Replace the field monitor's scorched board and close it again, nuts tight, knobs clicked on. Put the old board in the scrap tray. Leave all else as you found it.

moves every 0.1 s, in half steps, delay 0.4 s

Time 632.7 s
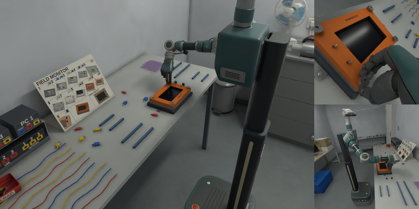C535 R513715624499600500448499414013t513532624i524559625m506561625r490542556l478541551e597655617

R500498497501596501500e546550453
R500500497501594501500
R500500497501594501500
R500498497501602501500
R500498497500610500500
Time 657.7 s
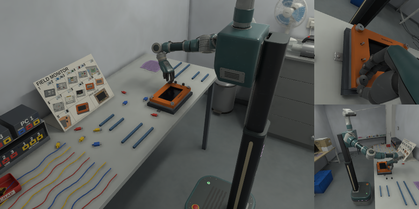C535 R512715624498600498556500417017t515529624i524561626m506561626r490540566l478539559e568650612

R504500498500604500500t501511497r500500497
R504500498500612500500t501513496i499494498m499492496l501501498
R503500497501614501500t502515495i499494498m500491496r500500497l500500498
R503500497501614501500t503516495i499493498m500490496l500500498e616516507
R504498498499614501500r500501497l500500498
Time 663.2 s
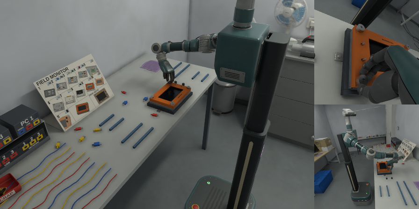C535 R512715624498600498556500417012t515533624i524562626m506559625r490540563l479539557e568650612

R506500500500616500500
R504500498500616500500t505517494r500501497l500501498
R504500498500616500500e618514506
R506500497500616500500
R506498497501614501500t506517494m499491496r500501498l500501499
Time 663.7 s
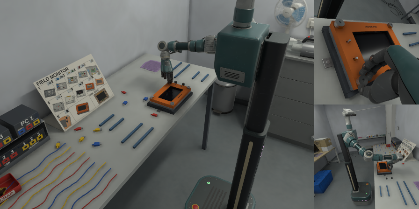C535 R512715624498600499496499400012t513533624i524561625m507559625r490540560l479540554e585654615

R504498496501608501500e587506486
R503498494500602503500e565534462
R501498493500600503500r499502499e543566436
R501498493499602501500t508517494m499490495e523574428
R501498496500606500500
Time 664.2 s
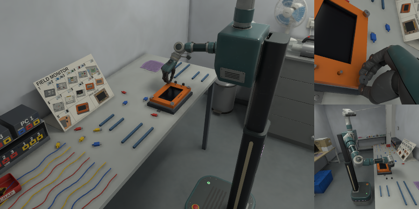C535 R512715625500600501413500451012t513533624i524561625m507560625r490542557l478541551e612657615

R500498494501610501500t512516495m499489495
R498496493501614501500
R498496493501616501500
R500496497501592501500
R501496499501548501500
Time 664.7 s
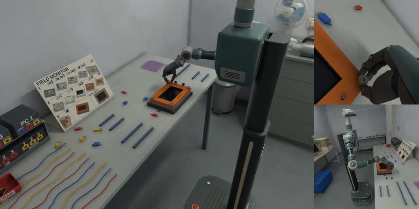C535 R513716625501600500413501548010t509534623i525560625m506559625r490543556l478542551e616674598

hold
R506496500501504499500t503514495i498495498m500485493
hold
hold
Rt501507498i499497499m500493497
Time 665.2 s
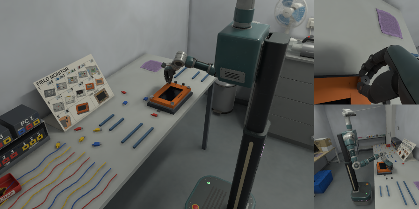C535 R513716624500600499456501590010t519535624i524558624m505562626r490543556l478542551e604684583

Rt500501500i500499500m499500500
Rt500499500i500501500m500501500
R503498500t500499500m500501500
R503498500501502501500t500498500i500501500m500501500
Rt500498500i500501500m500502500
Rt498494500i499506500m500505500r500498504l501498502
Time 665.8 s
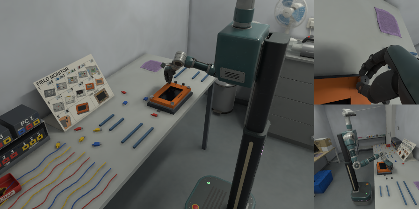C535 R513716624501600500456501590013t519534624i525560625m506564626r490543556l478542551e604684584

Rt497494500i499507499m500504499r500499503l501497503
Rt497496500i499505500m500502499r500498507l500499505
Rt498498500r500500504l500500503
Rr500500504l500500502
Rt499499500r500500502l501500502
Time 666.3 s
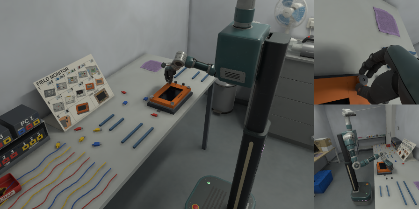C535 R513716624500600500457500590025t518527624i524567625m506568626r490542559l479540553e604684583

Rr500500502
Rl500500502
Rr500499501l500500502
R500492497r500499501
R500478497
R500474497r500500501
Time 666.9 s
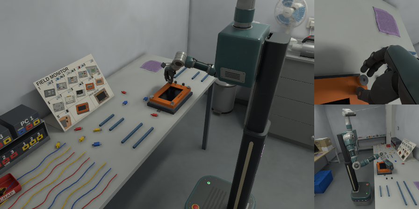C535 R513716624500600500457500590028t515525624i524569625m506569625r490541565l478539558e604685583

R501480499
R501490499
hold
hold
hold
Rt499496501i499505501m500496498
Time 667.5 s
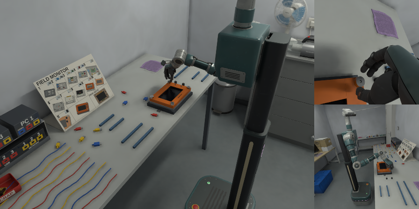C535 R513711624500600500457500590028t515525624i524569625m506569625r490541566l478539559e603684584

Rt499485502i497517502m499484486
Rt500472501i496529501m499477469
Rt501469498i495529497m500482459
Rt501478497i494518496m501492467
Rm501498485
Rm501499494
Rm500500497
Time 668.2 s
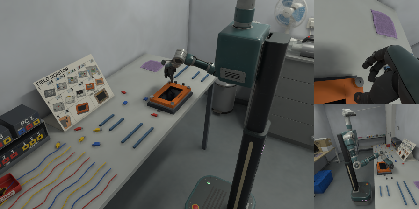C535 R513711624500600500457500590057t515499626i520598626m505545593r490541566l478539559e603684584

hold
Rm500501499
hold
hold
R514488524500460500500t500502501i500492502
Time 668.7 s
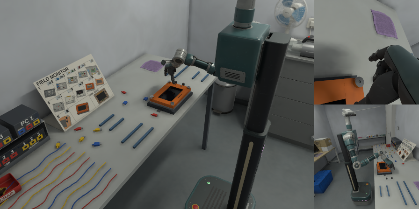C535 R513711624500600500457500590071t515488623i515605624m506544574r490541566l478539559e603684584

R529478551499418499500t500507501i500487501
R542480572500404500500t500512501i500484501
R545492575499406501500t500513501i500488500
R535510562499412501500i500488500
R526526546500420503500i500488500
R517540532500424503500t499503498i499488500
R512550519500422500500t499508499i499489500
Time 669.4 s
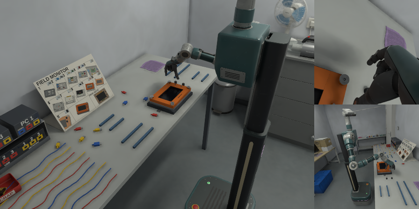C535 R519709635501600500417501555055t515496624i515590625m506544574r490541566l478539559e620669602

R506552508500424500500t500510500i500495500
R503538500500446503500t500511500i500496500
R500520497500474503500t500511500
R503508497501490501500t500511500
Rt500502499i500495499
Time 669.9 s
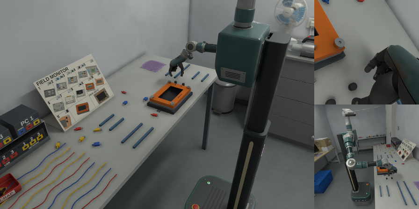C535 R524718645500600500401500485034t515509624i515572625m506544574r490541566l478539559e616661611

Rt500506499i501490498m500500498r500500498l501500498
Rt500503500i500501500m500499500r500499500l501500500
Rt500505500i500497500m500500499r500500499
R500508500t500498501i500504501m500500501r500500501
R500518500t500499500i500503500
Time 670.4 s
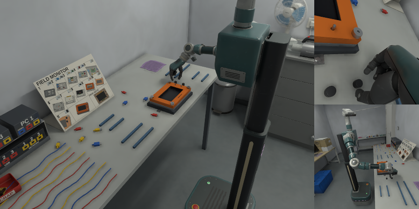C535 R524723646498600500406498467017t515522624i515565625m506544574r490541566l479539559e613662611

R501518499
R501514499
R503512497
R501510496
R501506496
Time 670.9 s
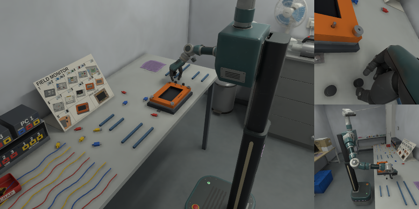C535 R524725646498600500406498467016t515524624i515568625m506543574r490540566l479539559e612663610

R500502497
hold
Rt500502500i500499500
Rt500505500i500497500
hold
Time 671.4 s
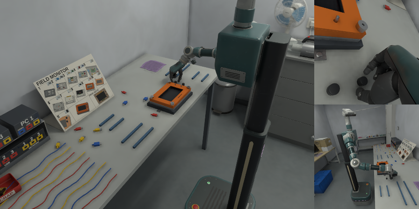C535 R524728646498600500406498467016t515524624i515568625m506543574r490540566l479539559e611664610

Rt500504500i500497500
Rt500503500i500497500
Rt500503500i500497500
Rt500503500i500497500
Rt500503500i500497500
Rt500504500i500496500
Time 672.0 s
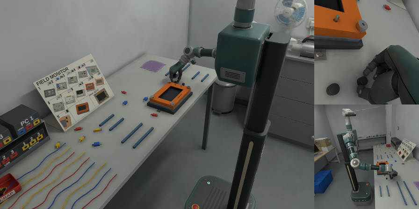C535 R524728646498600500406498467009t515530624i516565625m506543574r490540566l479539559e611664610

Rt500502499i500498499
Rt500506498i500494498m500500498r500500498l500500499
Rt501510497i502490497m500500497r500500497l500500497
Rm500500497r500500497
Rt501510497m500500497r500500497l501500497
Rt501510497i501490497m500500497r500500497
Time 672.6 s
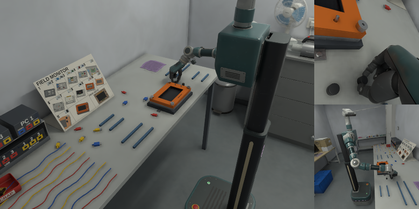C535 R524728646498600500406498467004t515533624i515562625m506544573r490540565l479539559e611664610

Rm500500497r500500497l501501498
Rm500500497r500500497l500500498
R501492499
R500462497m500500497r500501497l500500498
R501430496
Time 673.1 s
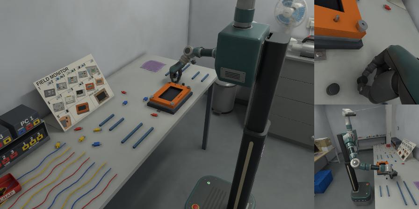C535 R524728646498600500406498467003t515534624i516561625m506544569r490540561l479540555e611664610

R501410487m500500497l500501498
R499410475
R497436445m500501498r500501499l500501499
R493468417499502499500
R492488403
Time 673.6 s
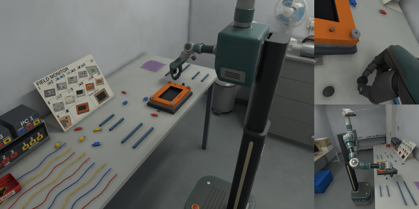C535 R524716645498600501406499467004t515534624i516561625m507544565r490541557l479540552e615659612

R492498403500500500500r499502499l500501500
R494512418
R495522441
R497518465
R498510482
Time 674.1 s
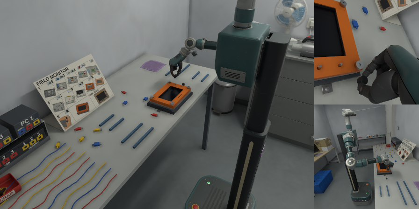C535 R523707626499600501405499467004t515534624i516561625m507545563r490542556l478541551e623658612

hold
R501500496
hold
hold
R503502497
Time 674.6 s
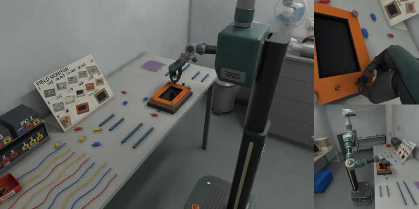C535 R522711617499600500406499467004t515534624i516561625m507545563r490543556l478542551e624660609

R503504497
R501506499
R501506499
R500506497
R500506497
hold
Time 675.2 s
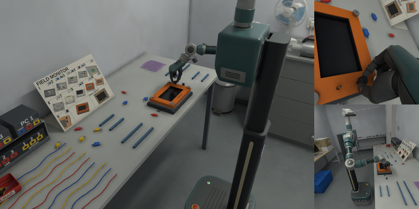C535 R522712617499600500406499467004t515534624i516561625m507545563r490543556l478542551e624660609

hold
hold
R503502497
R503504497t501508498i501493498
Rt500503499i500497499
Rt500499500i500501500
